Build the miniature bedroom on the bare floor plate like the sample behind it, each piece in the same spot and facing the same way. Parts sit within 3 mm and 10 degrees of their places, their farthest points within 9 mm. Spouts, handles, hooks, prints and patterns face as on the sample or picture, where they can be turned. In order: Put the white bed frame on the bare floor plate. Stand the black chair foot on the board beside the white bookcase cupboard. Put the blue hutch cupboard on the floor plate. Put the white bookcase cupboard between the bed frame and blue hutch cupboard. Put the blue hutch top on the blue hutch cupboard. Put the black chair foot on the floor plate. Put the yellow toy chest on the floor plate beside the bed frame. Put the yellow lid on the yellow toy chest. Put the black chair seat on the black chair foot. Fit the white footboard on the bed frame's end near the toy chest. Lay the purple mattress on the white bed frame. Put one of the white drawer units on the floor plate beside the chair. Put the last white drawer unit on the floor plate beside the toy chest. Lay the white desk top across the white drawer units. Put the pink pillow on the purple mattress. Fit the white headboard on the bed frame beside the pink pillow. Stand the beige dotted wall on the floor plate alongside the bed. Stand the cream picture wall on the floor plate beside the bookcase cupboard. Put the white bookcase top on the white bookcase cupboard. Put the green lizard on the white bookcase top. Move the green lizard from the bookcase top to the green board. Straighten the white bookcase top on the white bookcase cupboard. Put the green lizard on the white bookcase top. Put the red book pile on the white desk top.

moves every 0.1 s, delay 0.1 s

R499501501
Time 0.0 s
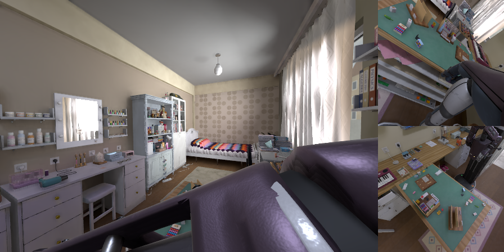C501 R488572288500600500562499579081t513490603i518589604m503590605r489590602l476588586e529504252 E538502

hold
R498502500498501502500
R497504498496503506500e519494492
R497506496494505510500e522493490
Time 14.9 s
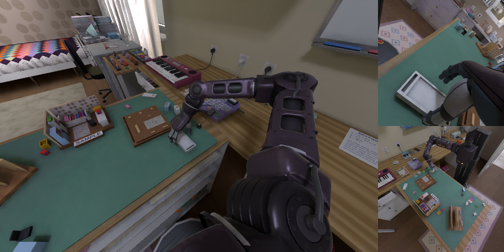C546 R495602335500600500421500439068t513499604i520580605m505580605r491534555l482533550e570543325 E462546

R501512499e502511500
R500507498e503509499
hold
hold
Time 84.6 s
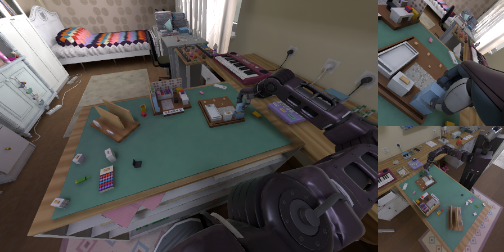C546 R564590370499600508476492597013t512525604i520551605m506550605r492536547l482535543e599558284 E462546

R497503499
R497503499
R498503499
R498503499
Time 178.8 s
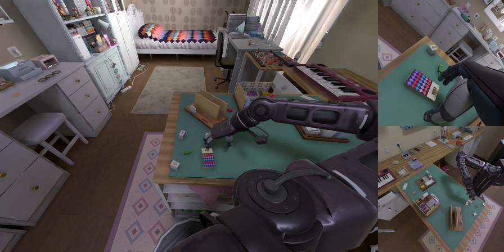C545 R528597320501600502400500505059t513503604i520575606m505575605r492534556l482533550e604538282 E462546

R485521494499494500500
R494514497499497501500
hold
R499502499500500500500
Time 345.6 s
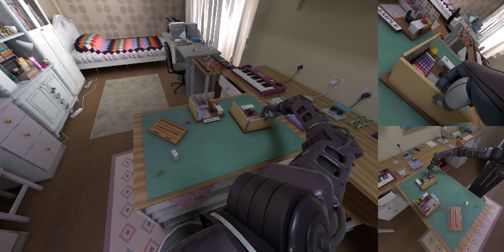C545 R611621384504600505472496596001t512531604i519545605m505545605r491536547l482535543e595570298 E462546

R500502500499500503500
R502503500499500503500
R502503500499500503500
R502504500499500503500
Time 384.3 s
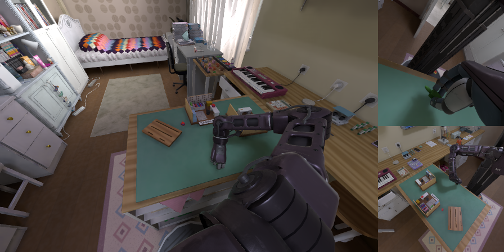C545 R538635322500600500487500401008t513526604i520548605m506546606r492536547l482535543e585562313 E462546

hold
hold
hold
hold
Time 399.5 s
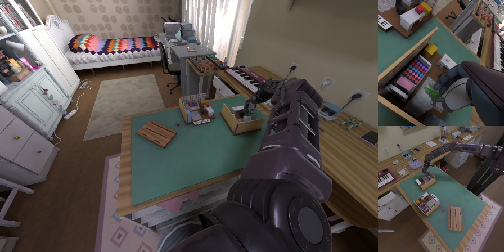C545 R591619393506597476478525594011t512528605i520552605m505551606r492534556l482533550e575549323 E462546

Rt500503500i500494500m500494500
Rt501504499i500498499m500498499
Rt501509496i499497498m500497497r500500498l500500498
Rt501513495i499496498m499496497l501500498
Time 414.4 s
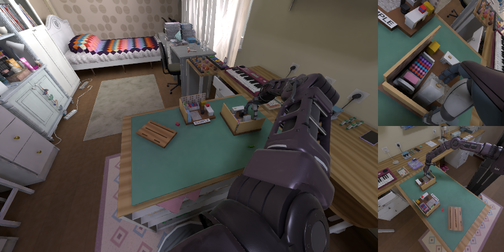C545 R592618389506596472479528594067t512499605i520579605m505579605r492534555l482533550e577545322 E462546

R498510498
R500506495
R501502493
R501499493
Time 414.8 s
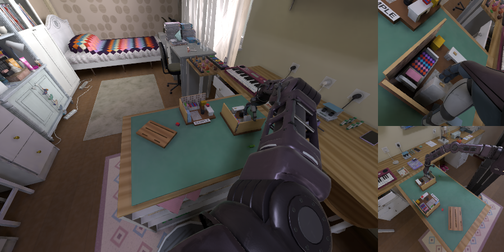C545 R592621388509594467479534592072t512497605i520582605m505582605r492534555l482533550e574548324 E462546

R500499494
R500499495
R500499494
R500498493
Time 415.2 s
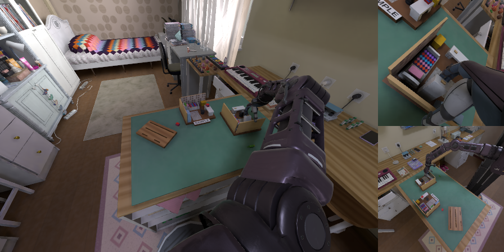C545 R592621386509594467479534592072t512497605i520582605m505582605r492534555l482533550e576546322 E462546

R500498493
R501499493
R501500493
hold
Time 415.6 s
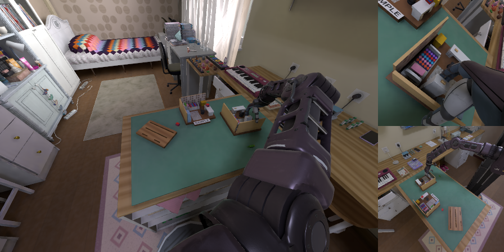C545 R593620384509594467479534592072t512497605i520582605m505582605r492534555l482533550e578543320 E462546

hold
hold
R499500497
R500500494
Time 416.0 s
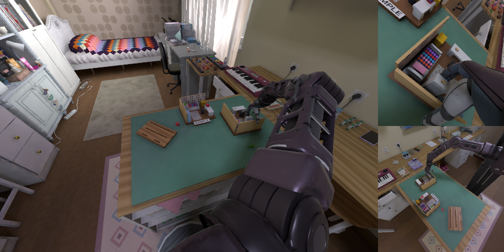C545 R593620383509594467479534592072t512497605i520582605m505582605r492534555l482533550e579542319 E462546

R501499493
R501500494
R500500495
R500500495
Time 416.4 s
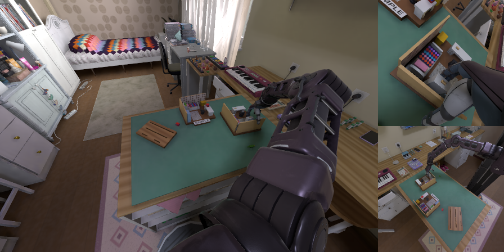C545 R594620381509594467479534592072t512497605i520582605m505582605r492534555l482533550e580540318 E462546

R500500495
R500501495
R499501496
R499500497
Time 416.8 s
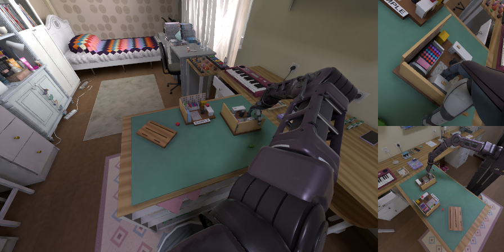C545 R594620379509594467479534592072t512497605i520582605m505582605r492534555l482533550e581539317 E462546

R499500498
hold
hold
R498498503t501506500i500493500m500493500
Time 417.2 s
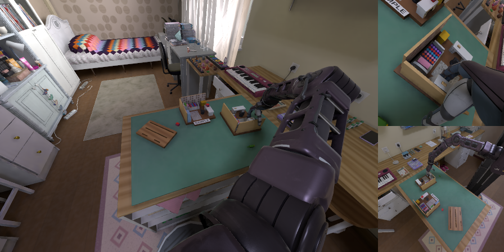C545 R594620379509594467479534592072t512497605i520582605m505582605r492534555l482533550e581538317 E462546

R497495507t501512500i500487500m500487500
R497492507i500487500m500487500
R498489505t500511500i500488500m500488500
R498488502503500501500t500511500i500488500m500488500
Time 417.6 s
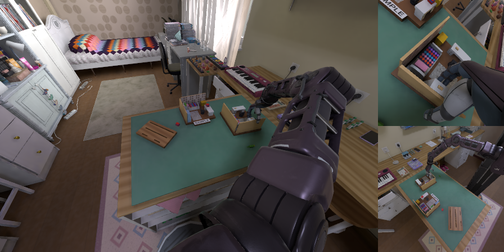C545 R594618381509594467479534592052t513507605i520570605m505571605r492534555l482533550e580539318 E462546

R499490498505500502500t500511500i500489500m500488500e508491491
R500495497507500502500t500510500i500495500m500496500e512494488
R501500497508500502500t500503500i500496500m500496500
R501503497508499503500t500504500
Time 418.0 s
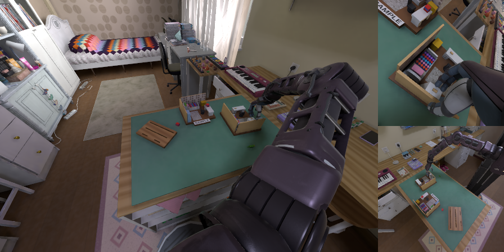C545 R593614382507596473478528594027t513519605i520558605m505558605r492534555l482533550e582536315 E462546

R500503497508499503500t500506498i499496499m500496499l501500499
R500502498508499502500t500501500i500499500m501500500l501500500
R500501498508499502500t500508498i499496499m500497499r500500499l501500499
R500502497506499502500t500498501i500502501m500501501r500500501l500499500
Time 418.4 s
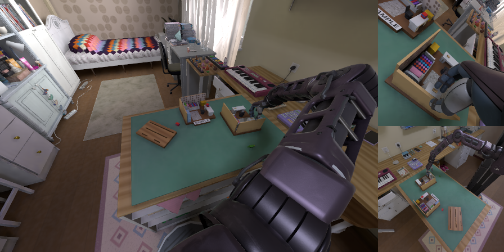C545 R594615381503599487476513596020t513523604i520555605m505556605r492534555l482533550e587535309 E462546

R500503498504499501500i500501501m500500501
R500503499503499501500r500500501l500500501
Rt500499500
R499502498500500500500
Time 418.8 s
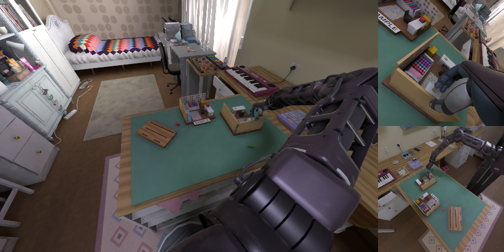C545 R594616381501600493475507596021t513523605i520556606m505556605r492534556l482532550e589536308 E462546

R499501499
hold
hold
R499503499
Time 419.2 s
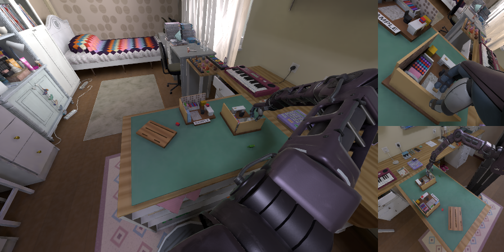C545 R594616381501600493475507596020t513523604i520556606m506556606r492534556l482533550e589536308 E462546

R499506499
R499506499
R499505500
R499505500i500500499
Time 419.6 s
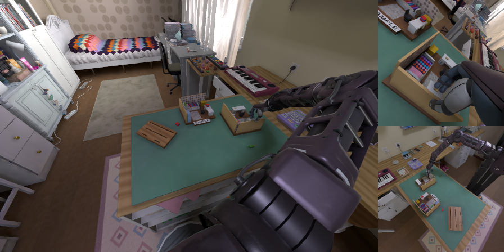C545 R594618381501600493475507596020t513523604i520556606m505556605r492534556l482533550e589537308 E462546

R499505499i500501499m500501500
R499505499
R498505499
hold
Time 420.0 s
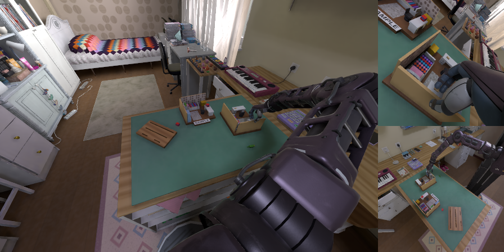C545 R594619381501600493475507596020t513523604i520555605m505555605r492534556l482533550e589538308 E462546

R499504499
Ri501502501m500502501
hold
hold
hold
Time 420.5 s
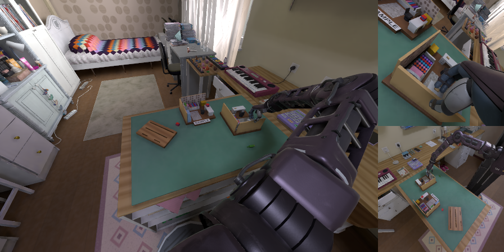C545 R594619381501600493475507596020t513523604i520556605m505556605r492534556l482533550e589538308 E462546

R498502500i500501501
R498500500
R499496500
R499490499
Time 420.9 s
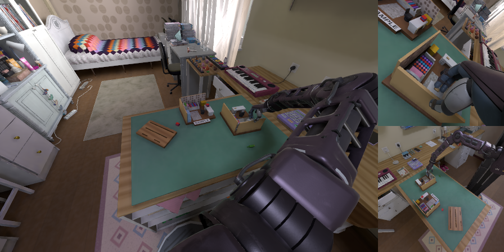C545 R594619381501600493475507596021t513523604i520557606m505557606r492534556l482533550e589538308 E462546

R499486499m500499500
R499490499i499499500
hold
Ri500499499
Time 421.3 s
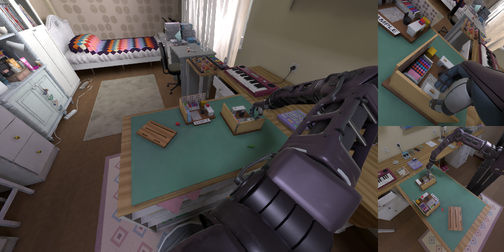C545 R594614381501600493475507596021t513523604i520557606m505556606r492534556l482533550e589535308 E462546

hold
R499500498t500497500i500503500m500502500
R497495490i500503500
R496493479501501500500
R495502467
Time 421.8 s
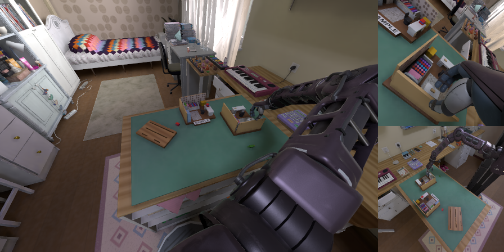C545 R594614380501600493474507596024t513521604i520558605m505558606r492534556l482533550e589533306 E462546

R494515459500502500500
R494525457500502500500
R494531459
R494536466500501500500
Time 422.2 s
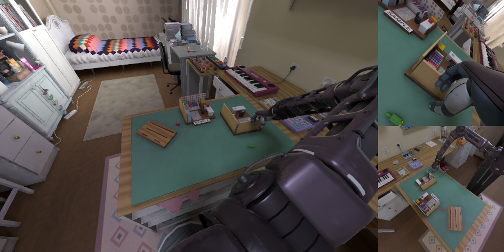C545 R591618364501600494477506597026t513520604i520559605m505558606r492534556l482533550e593527298 E462546

R496538475
R498535486500501499500
R498528495
R499516499
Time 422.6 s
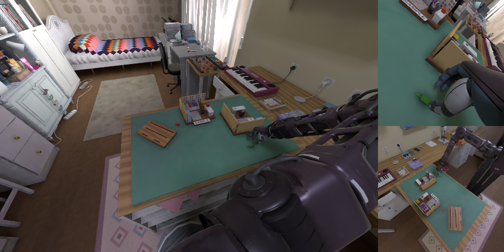C545 R590633353501600495478505597026t513520604i520559605m505558606r492534556l482533550e598536294 E462546

hold
R499501499
hold
R499502500
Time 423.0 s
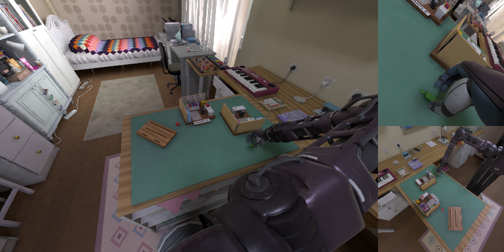C545 R590637353501600495479506598026t513520604i520559605m505558606r492534556l482533550e599539294 E462546

R500508500501502500500
R500514500501503501500
R499515500
R499513500500501500500
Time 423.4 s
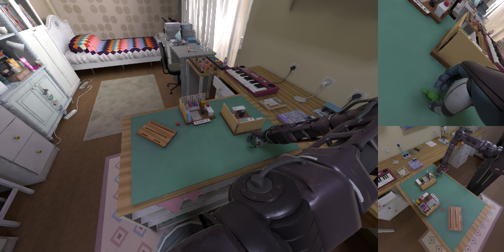C545 R590640353501600495481505598026t513520604i520559605m505558606r492534556l482533550e599542294 E462546

R499508500
hold
R500502499m500501500
hold
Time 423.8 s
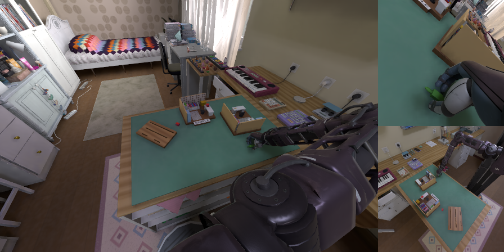C545 R590643353500600495482505598026t513520604i520559605m505558605r492534556l482533550e600545294 E462546

Rm500501500
Rt500505500i500496500m500496500
hold
R500503499i500495500m500495500
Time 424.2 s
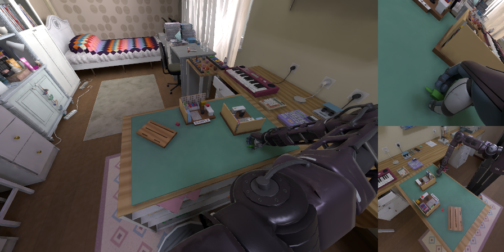C545 R590643354500600496482504598021t513523604i520558605m505556605r492534556l482533550e600545294 E462546

R500503499t500504500i500494500m500495500
Rt500503500m500495500
Rt500504500i500493499m500495500
Rt499504500i499492499m500495500
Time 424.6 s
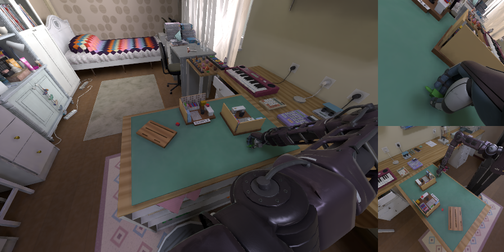C545 R590643354500600496482504598014t513527604i521557606m505551605r492534556l482533550e600546294 E462546

Rt499499500i499492499m500500499
Ri499492500m500501500
R500501498i499492499
R500497498i499491499
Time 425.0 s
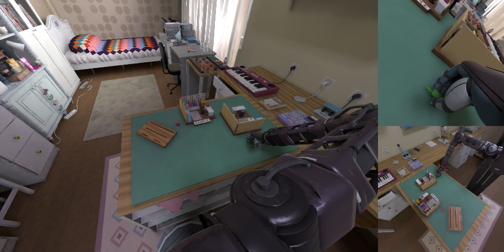C545 R590643354500600496482504598013t513526605i520553607m505550605r492534556l482533550e600546294 E462546

R500491499t500501500i500492499m500499500
R499487499t501507499i500497499m500497499r500500499l500500499
R499492499t502513497i499496498m500495498r500500497l500500498
R499498500t502513496l501500498
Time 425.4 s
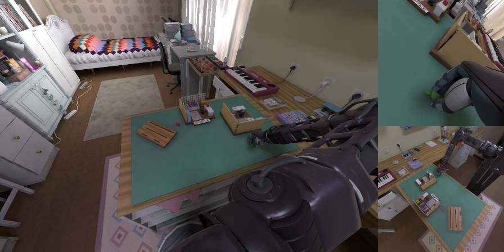C545 R590639353501600495482505598010t512526605i521547606m505550606r492534555l482533550e599542294 E462546

Rt502513497i498494498m500494498l501500498
Rt502511497i498493498r500500498l501500498
Rr500500498
Rr500500498l500500498
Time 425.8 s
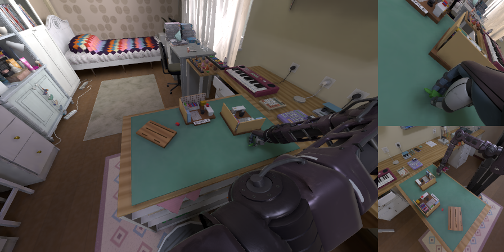C545 R590639353500600495482505598009t512527605i520548606m506549606r492534552l483533547e599541294 E462546

R499494500
R500483501r500500498l500500498
R500471504
R500462509
